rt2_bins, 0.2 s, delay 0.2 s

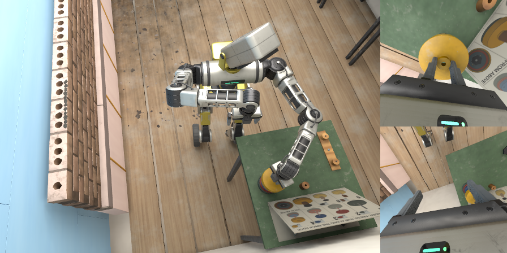R 341 9 357, 0 0 -100, 0 100 0, 110. L 566 174 149, 0 1 -100, 93 37 0, 31. Base. Camera 783 -216 1401, -39 -1 -92, 6 100 -3

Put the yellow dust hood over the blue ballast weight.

0 128 128 128 128 128 128 0 128 128 117 128 128 128 255 128 128 128
